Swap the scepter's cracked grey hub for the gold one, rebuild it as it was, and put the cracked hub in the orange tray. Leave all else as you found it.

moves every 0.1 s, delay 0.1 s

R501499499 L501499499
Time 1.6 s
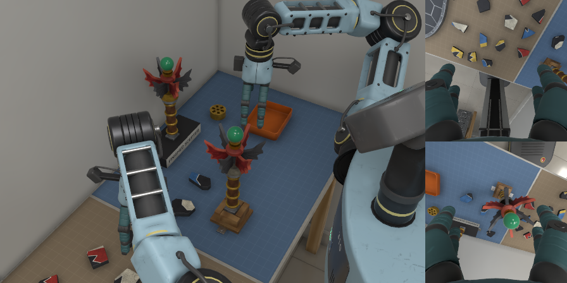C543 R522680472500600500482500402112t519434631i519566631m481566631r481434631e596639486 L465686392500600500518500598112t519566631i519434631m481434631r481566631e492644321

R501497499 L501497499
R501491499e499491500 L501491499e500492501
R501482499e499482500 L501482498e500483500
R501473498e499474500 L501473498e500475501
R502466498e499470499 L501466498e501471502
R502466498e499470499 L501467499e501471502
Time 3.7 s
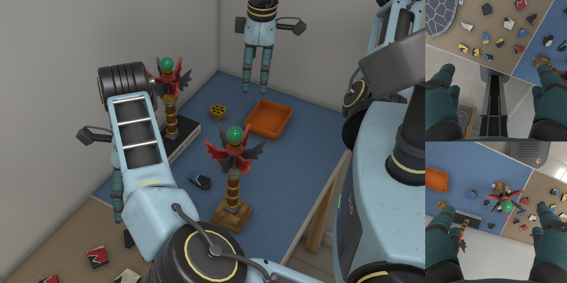C543 R522657472500600500482500402112t519434631i519566631m481566631r481434631e596615486 L465663391500600500514500599112t519566631i519434631m481434631r481566631e492620321

L506506459500454500500
L506507452500446500500
L507508448500442500500
L507508448500441500500
L508508448500440500500e515496453
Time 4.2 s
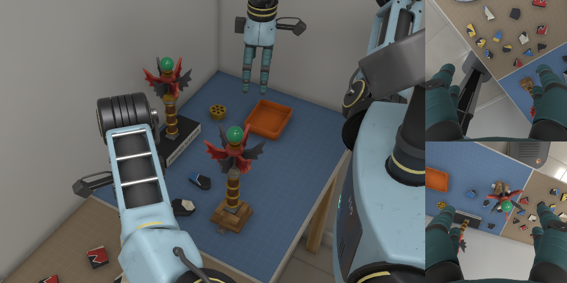C543 R522657472500600500482500402112t519434631i519566631m481566631r481434631e596615486 L467666375499600500451499587112t519566631i519434631m481434631r481566631e493618305

L508508448500440499500e518496455
L508508447500439499500
L508508447500439499500
L507508447499439499500
L507508447499440499500
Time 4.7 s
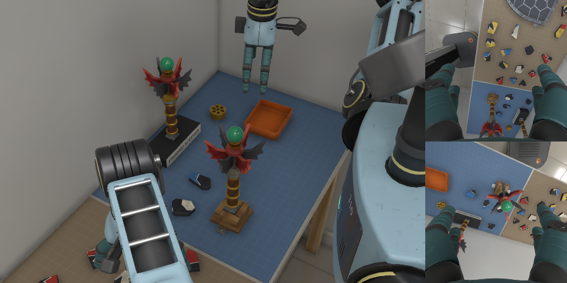C543 R522657472500600500482500402112t519434631i519566631m481566631r481434631e596615486 L469669355499600501403499524112t519566631i519434631m481434631r481566631e500617286

L507508447499440499500
L507508447499440500500e527509461
L507508447499440500500e528511463
L507508447499439500500e529513465
L507508448500440499500e529517467
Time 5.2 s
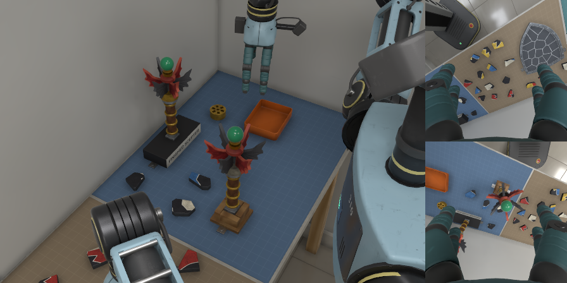C543 R522657472500600500482500402112t519434631i519566631m481566631r481434631e596615486 L471672335499600500416500445112t519566631i519434631m481434631r481566631e510621270

L507508449500441499500
L507508451500443499500
L506507458499452500500
L505505467499462500500
L503503480499476500500
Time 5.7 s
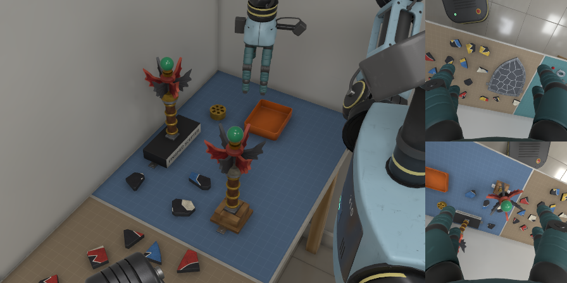C543 R522657472500600500482500402112t519434631i519566631m481566631r481434631e596615486 L473675316500600501476501403112t519566631i519434631m481434631r481566631e521629258

L502501490
hold
hold
hold
hold
hold
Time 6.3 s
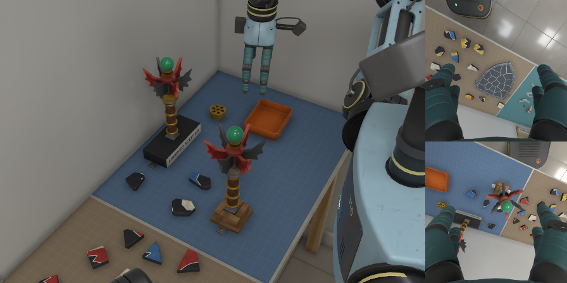C543 R522657472500600500482500402112t519434631i519566631m481566631r481434631e596615486 L474676312500600500492500400112t519566631i519434631m481434631r481566631e524632255

hold
L502499499
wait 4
R502500500499501501500
R502502502497502501500e502508504
R501505504495504503500e503517509
R500509506491507504500e502529514
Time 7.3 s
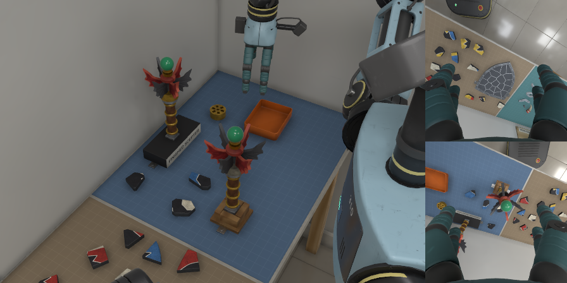C543 R522657472499600498481498402112t519434631i519566631m481566631r481434631e597617487 L474676312500600500492500400112t519566631i519434631m481434631r481566631e524632255

R497514505488508504500e499540519
R493518501485508504500e493550522
R486522494484506503500e482555523
R479523485485503501500e470555522
R472521474487499500500e456551520
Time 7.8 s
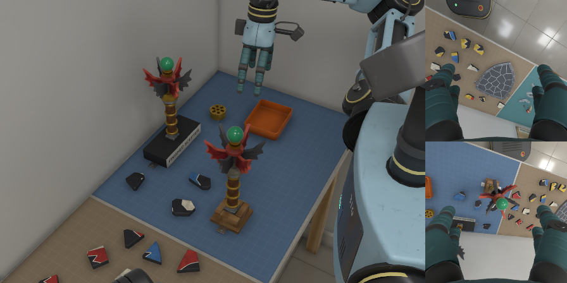C543 R519663473493598480472479406112t519434631i519566631m481566631r481434631e594635495 L474676312500600500492500400112t519566631i519434631m481434631r481566631e524632255

R466517464492496498500e443545515 L501500499
R464512456497493498500e434532509 Le501499500
R464506452503491497500e429516502 Le500499500
R468500452509490498500e431500495
R472496456514490498500e434485490
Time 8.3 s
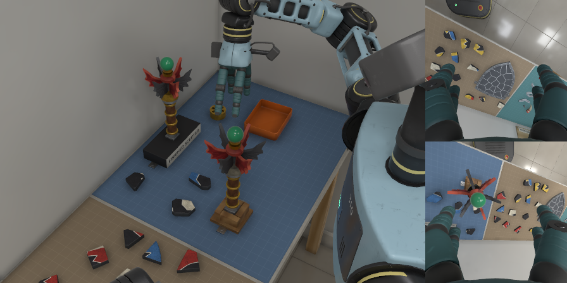C543 R507669460497596471476471407112t519434631i519566631m481566631r481434631e575648499 L474676312500600500492500400112t519566631i519434631m481434631r481566631e524632255

R477493462517492499500e443477487
R482492470518495500500e453473485
R487492478517497501500e465474486
R492494485513498502500e476479488
R496496492509499502500e486486492
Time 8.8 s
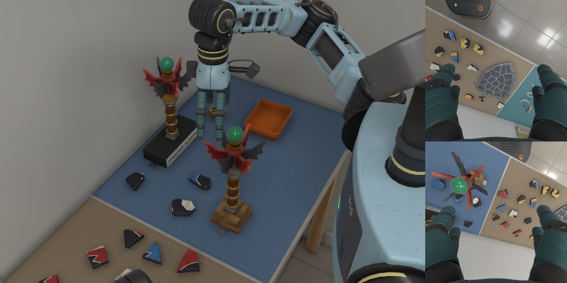C543 R498667446501600492486492401112t519434631i519566631m481566631r481434631e553640495 L474676312500600500492500400112t519566631i519434631m481434631r481566631e524632255

R499497496
hold
hold
hold
R501500500
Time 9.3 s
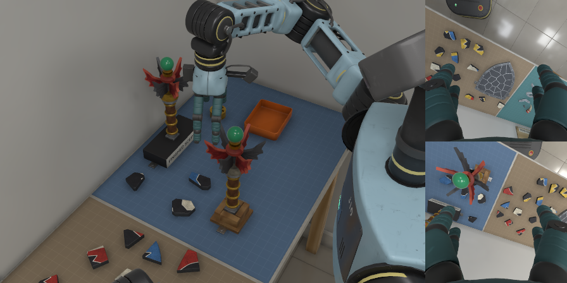C543 R496667444500600500487500401112t519434631i519566631m481566631r481434631e549637493 L474676312500600500492500400112t519566631i519434631m481434631r481566631e524632255

hold
hold
R502500500
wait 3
B499496494
B495486480
B490474463
B485463448
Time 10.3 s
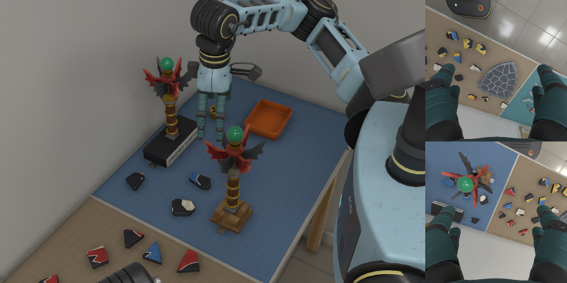C543 R502666452500600501481501402112t519434631i519566631m481566631r481434631e560637500 L473677321500600501486501401112t519566631i519434631m481434631r481566631e521632263

R506500509 B482456437
B481453432
B481455434
B483459440
B486467452
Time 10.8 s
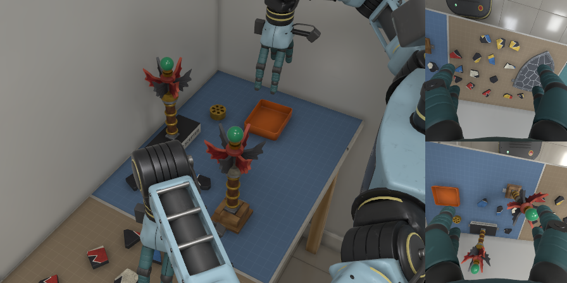C543 R537667489500600500461499408112t519434631i519566631m481566631r481434631e596637519 L480676367500600499466499406112t519566631i519434631m481434631r481566631e513632294

B491478467
B496490485
hold
hold
hold
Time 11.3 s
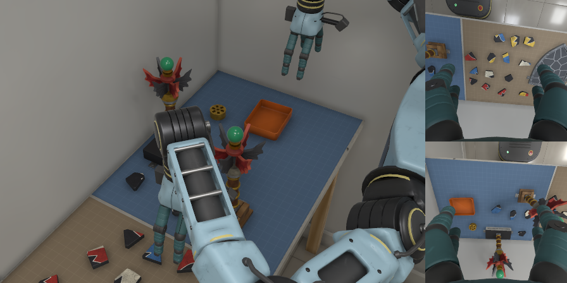C543 R551667498500600500453500411112t519434631i519566631m481566631r481434631e617637526 L484676381500600500458500409112t519566631i519434631m481434631r481566631e512632311

hold
hold
hold
hold
hold
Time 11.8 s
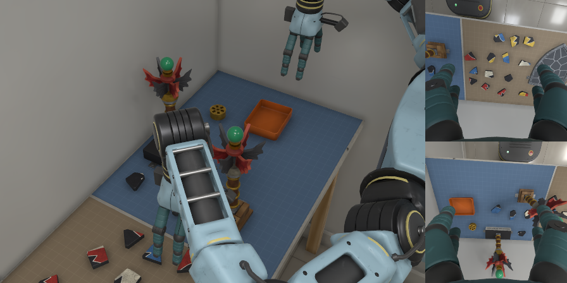C543 R551666498500600500453500411112t519434631i519566631m481566631r481434631e618637525 L485676381500600500458500409112t519566631i519434631m481434631r481566631e512632310

hold
hold
hold
hold
R492504492500496500500t500511500i500490500m500490500r500510500 L497510508502506503500t500489500i500511500m500511500r500489500
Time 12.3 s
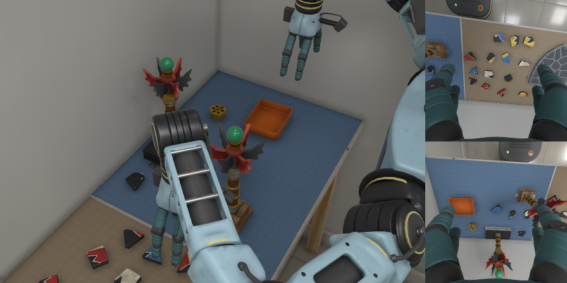C543 R551666498500600500454500411112t519434631i519566631m481566631r481434631e617637525 L484676381500600500458500409112t519566631i519434631m481434631r481566631e512632310

R481510482500491500500t500512500i500488500m500488500r500512500 L492523518504512506500t500488500i500512500m500512500r500488500
R466518468500484500500t500511500i500489500m500489500r500511500 L486540532507521509500t500489500i500511500m500511500r500489500
R455524458500479500500t500511499i500490499m500490499r500510499 L482553542510528512500t500489500i500511500m500511500r500489500
R447528451500475500500t500511500i500489500m500489500r500511500 L482561551513533514500t500489500i500511500m500511500r500489500
R444530447499473501500t500511500i500489500m500489500r500511500 L485564557515536515500t500489500i500511500m500511500r500489500
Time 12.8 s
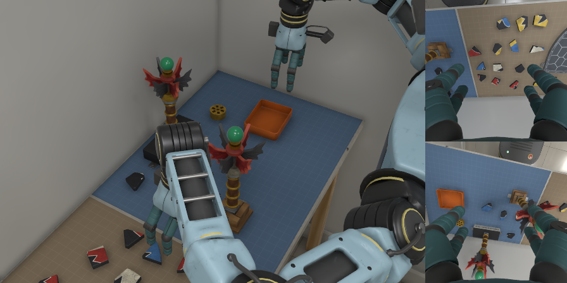C543 R540672489501600500469501405085t519450631i519551631m481551631r481449631e607636524 L479688391492599508439501421085t519550631i519449632m481449632r481551631e509632314

R444530446499472501500t500512500i500489500m500489500r500511500 L491563561517537514500t500489500i500511500m500511500r500489500
R446529447499473501500t500512500i500489500m500489500r500511500 L498562564518537513500t500489500i500511500m500511500r500489500
R455525455500477501500t500512500i500489500m500489500r500511500 L506560566520538511500t500496500i500510500m500510500r500490500
R465519465500483502500t500505500i500489500m500489500r500511500 L512559567521538510500t500496500i500504500m500504500r500496500
R479512478500489502500t500505500i500495500m500495500r500505500 L521558567522538507500t500499500
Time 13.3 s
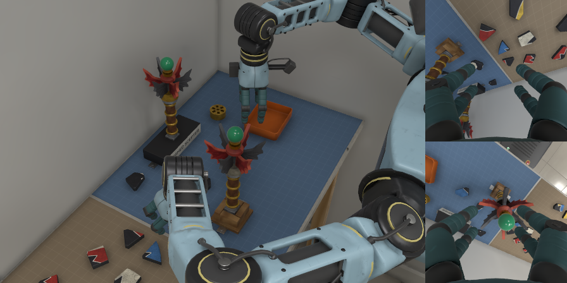C543 R519683470501600500503500400051t519468631i519536631m481536631r481464631e582639514 L476713416486593535409502460056t519536631i519464632m481464632r481536632e501637325

R490506489i500495500m500495500r500505500 L529557566523538505500t500492499i500509499m500509499r500491499
Rt500504499i500494499m500494499r500506499 L537556563524539503500t500499499i500501499m500501499r500499499
Rt500512497i500482496m500482496r500518496 L542555559524540501500t500493499i500511498m500511498r500489498
Rt500501500i500498500m500498500r500502500 L547553553525539499500t500502500i500498500m500498500r500502500
Rt500497501 L550551546524538496500
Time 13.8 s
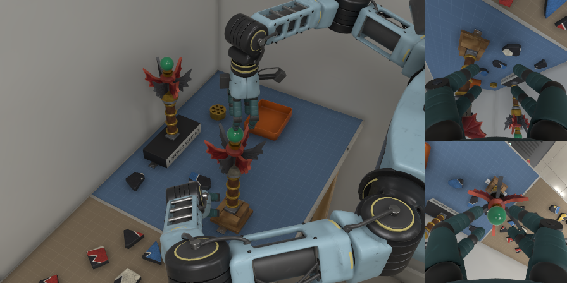C543 R514685466500600500511500401029t519477630i519522630m481522630r481478630e576640510 L489735442510578562401503513043t519530631i519471630m481471630r481529630e494652340

L546543537521532495500
L539532527518525496500t500502500
L526519517512516497500
hold
hold
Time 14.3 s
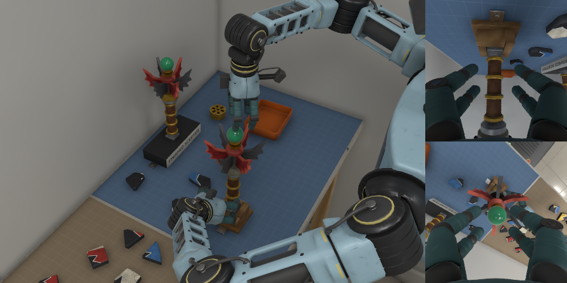C543 R514685466500600500510500401039t519472631i519527631m481527631r481473631e576640510 L504749454539561569413501549050t519533631i519467631m481467631r481533631e499679350

L503501501
hold
hold
hold
hold
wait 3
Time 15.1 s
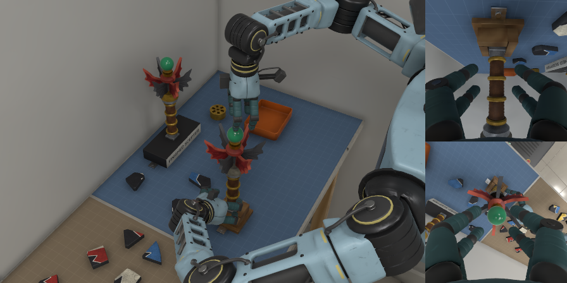C543 R514685466500600500510500401040t519472631i519527631m481527631r481473631e576640510 L505750455540560569414500550050t519533631i519467631m481467631r481533631e500681351

R497509498t500501500i500499500m500499500r500501500 L505505507
R493518497 L509511515
R493525496 L513516521
R495526498 L514518523
R498526499 L514517522
R500524499 L513515519
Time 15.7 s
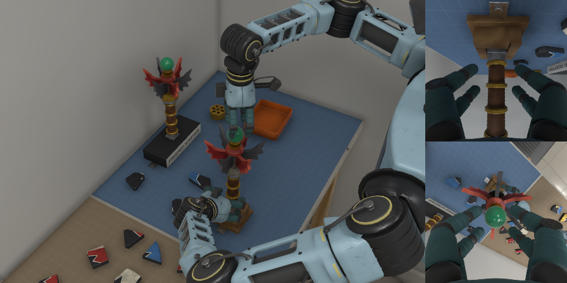C543 R512692465500600500510500401038t519473631i519527631m481527631r481473631e574643509 L508754460541560569414501551050t519533631i519467631m481467631r481533631e501684356

R501516499 L511513516
R502509499 L509511514
L507508509
L504504505
hold
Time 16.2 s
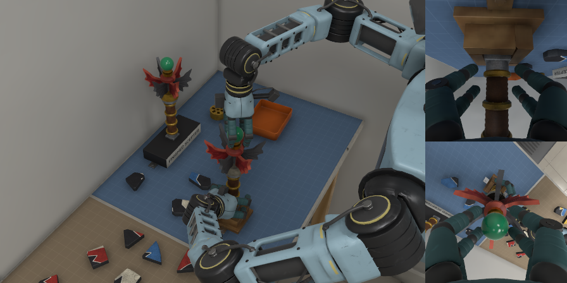C543 R512698465500600500510500401038t519473631i519527631m481527631r481473631e574646509 L512760467541560569414500550050t519533631i519467631m481467631r481533631e505688364

hold
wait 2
R500501500 L501500500
R498503501 L500501500
hold
hold
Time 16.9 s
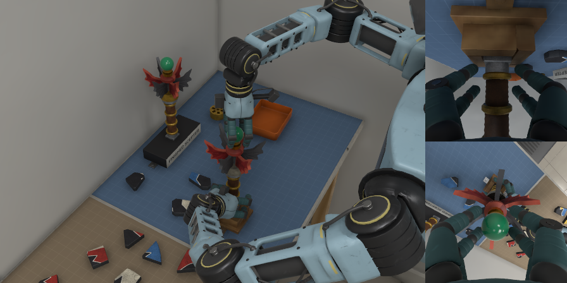C543 R512699465500600500510500401038t519473631i519527631m481527631r481473631e574646509 L512760467540560569414500550050t519533631i519467631m481467631r481533631e505688364

hold
hold
Rt500506500i500494500m500494500r500506500 Lt500494500i500506500m500506500r500494500
Rt500505499i500494499m500494499r500506499 Lt500488500i500512500m500512500r500488500
Rt500516495i500475491m500475491r500525491 L501499499t500488500i500512500m500512500r500488500
Rt500505500i500495500m500495500r500505500 Lt500489500i500512500m500512500r500488500
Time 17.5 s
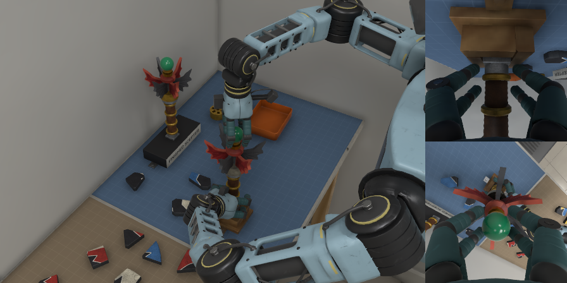C543 R511699465500600500510500401030t519477631i519523631m481523631r481477631e574646509 L512760467540560569414500550041t519528631i519471631m481471631r481529631e505689364

Rt500502501i500498501m500501501r500502501 Lt500492498i500514496m500514496r500486496
Rt500505499i500490497m500490497r500512496 Lt500480492i500530486m500529486r500471486
Rt500520490i500468482m500468482r500532482 Lt500470484i500544471m500539473r500461473
Rt500531480i500456464m500455464r500544464 Lt500472485i500541474m500529480r500471480
Rt500525485i500462470m500462471r500538471 Lt500474487i500539476m500520488r500481488
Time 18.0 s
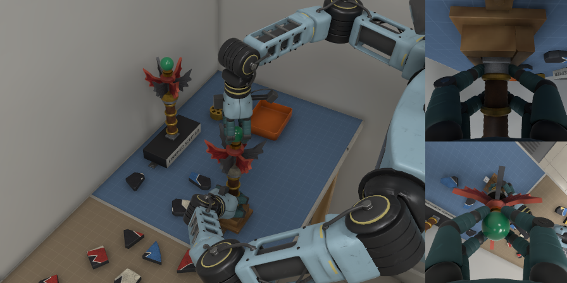C543 R511699465500600500510500401011t519486629i519512629m481512629r481488629e574646509 L512760467540560569414500550024t518520630i519480631m481494625r481506625e505689364

Rt499523487i500464473m500465474r500537473 Li500538477m500518489r500482489
Rt499521489i500466476m500467477r500535476 Lt500471485i500542472m500522485r500478485
Rt499520490i500467477m500468478r500534477 Lt500471484i500543470m500523484r500477484
Ri500467478m500469479r500533478
Rt499519491i500469480m500470481r500532480 Lr500477485
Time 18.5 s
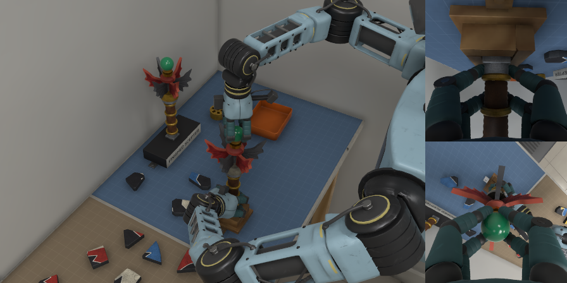C543 R511700465500600500511500401006t520489628i519511628m481510628r481489628e574646509 L512760467541560569414501551024t518520630i519480630m481495625r481505625e505688365

Rt499518491i500470481m500471482r500531481
Rt498517492i500471483m500472483r500529483 Lt501469483i500544468m500525482r500475483
Rt498516493i500472484m500474485r500528484 Lr500475482
R501497499t499515493i500474485m500475485r500526485
R501496499t499514494i500475487m500477487r500525487
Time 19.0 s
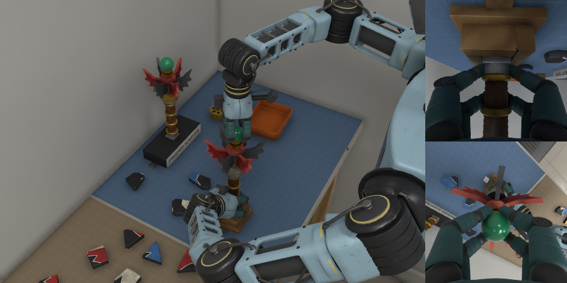C543 R511699465500600500511500401007t520488628i519511629m481510629r481489629e574646509 L512760467541560569414501551024t519520630i519480630m481495625r481505625e505688365

Rt499513494i500477488m500478488r500523488 Lr500476483
Rt499512495i500478489m500479489r500522489
Rt499511496i500479490m500481491r500521490
Rt499510496i500480491m500482491r500520491 Lt500470483m500524483
Ri500481491m500482492r500519491
Rt499509497i500483493m500485493r500517493
R501496499t499507498i500486494m500488495r500514494e498495498 Lt500468482i500545466m500525482r500475482
R501492499t499505498i500488495m500490495r500512495
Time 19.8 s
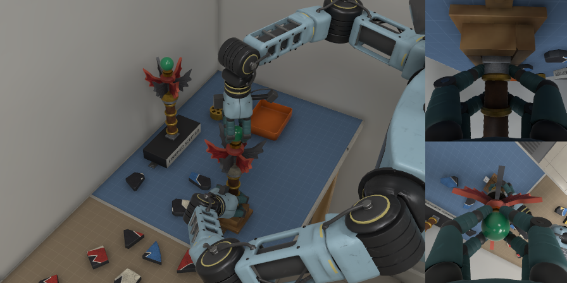C543 R511699465500600500511500401008t520488629i519512630m481511629r481488630e574646509 L512760468541560569414501551024t519520629i519480630m481495625r481505625e505688365

R501488499t499503499i500491496m500493497r500509496
R501484499t499501500i500494498m500495498r500506498
R501483499t499500500i500496499m500497499r500504499 Lt500469483i500545467m500528478r500472478
R501485499t499498501m500500501 Li500544468m500525479r500475479
R501488499i500503501m500504501r500498501 Lt500470484i500544469m500525481r500475480
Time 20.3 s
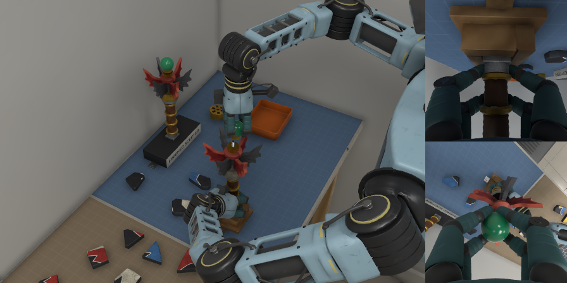C543 R511695465500600500510500401003t519489629i519508629m481507628r481491629e574643509 L512760467541560569414501551023t518520629i519481630m481497624r481503624e505688365

R501492499i500502501m500502501r500499501
Rt500499501m500502501r500499501
Rr500499501
Rt500499500i500501500m500501501
Rt500499500m500502501r500499500 Li500543470m500526479
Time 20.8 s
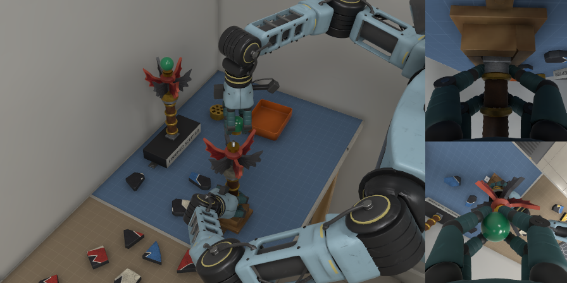C543 R511692465500600500510500401008t518487631i519511630m481510630r481489630e574642509 L512760467541560569414501551023t518520629i519481630m481496625r481504625e505688365

hold
hold
hold
R501501499i500499500
hold
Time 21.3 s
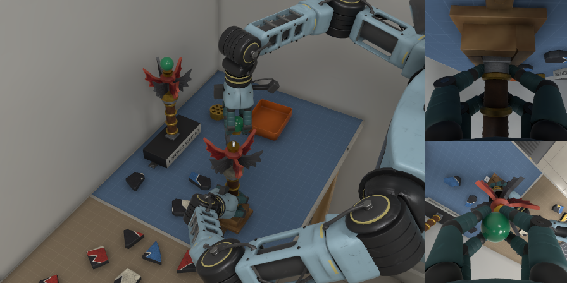C543 R511692465500600500510500401011t519486631i519513630m481512631r481488630e574642509 L512760467541560569414501550023t518520629i519481630m481495625r481505625e505689364

hold
hold
hold
R501488499i500499500 Lt500483493i500527487m500516489r500484489
R503478502500501500500 Lt500498499i500503499m500502499r500498499
R517476516500505500500 Lt500502500i500498500m500498500r500502500
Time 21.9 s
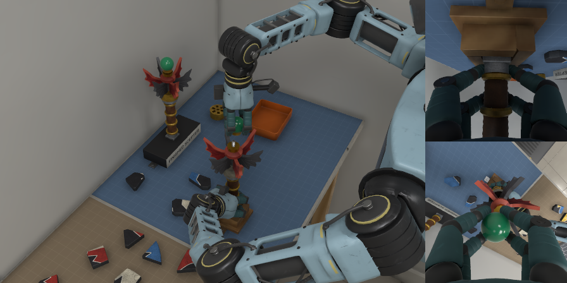C543 R511692465500600500510500401011t519486631i519513631m481512631r481488630e574642509 L512760467541560569414501550024t518520629i519480630m481495625r481505625e505689364

R533481532500509500500 Lt500504500i500496500m500496500r500503500
R546488546500513500500 Lt500509500i500491500m500485502r500514502
R553493553500515500500 Lt500517501i500484500m500476504r500523504
R555501555500516500500 Lt500512501i500487500m500477504r500524504
R554512553500517499500 Lt500505501i500493501m500483503r500517503
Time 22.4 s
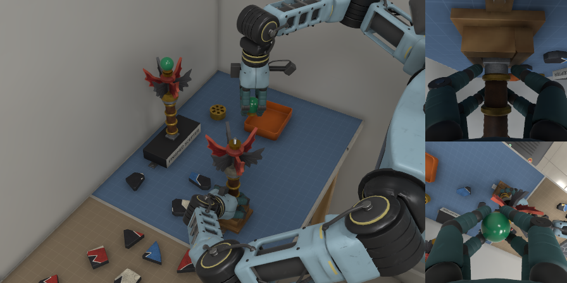C543 R523685477499600500499500400011t519486631i519513631m481512631r481488630e587640518 L512760467540560569414500550044t518531630i519471630m481482628r481517628e505689364

R549528548500517499500 Lr500510502
R544543542500517499500 Lm500495501
R538555537500516499500
R535561533500516499500 Lm500498500r500502500
R532563531501516499500
